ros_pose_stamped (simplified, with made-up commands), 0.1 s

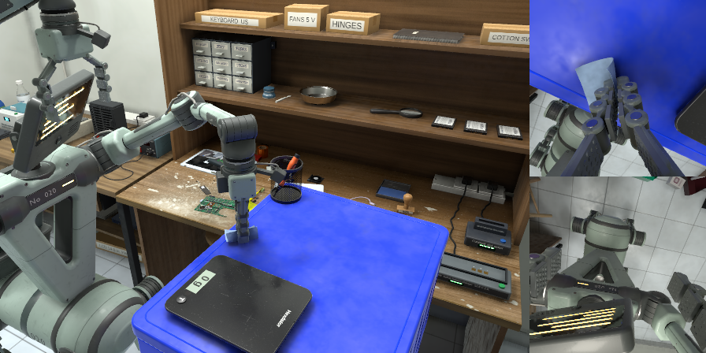R 333 -24 559, 0 0 -100, 0 -100 0, 116. L 647 67 299, 2 -1 -100, 64 -77 1, 2. Camera 1027 -558 838, -41 78 -48, 89 46 0
right_pose: {position: {x: 0.3326, y: -0.0242, z: 0.5590}, orientation: {x: -1.000, y: 0.001, z: 0.000, w: 0.001}}
right_gripper: {position: 0.1160}
left_pose: {position: {x: 0.6469, y: 0.0667, z: 0.2990}, orientation: {x: 0.940, y: 0.340, z: 0.006, w: 0.006}}
left_gripper: {position: 0.0015}

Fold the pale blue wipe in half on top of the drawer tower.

right_pose: {position: {x: 0.3327, y: -0.0243, z: 0.5591}, orientation: {x: -1.000, y: 0.001, z: 0.000, w: 0.001}}
left_pose: {position: {x: 0.6469, y: 0.0666, z: 0.2990}, orientation: {x: 0.854, y: 0.520, z: 0.017, w: 0.016}}
left_gripper: {position: 0.0000}
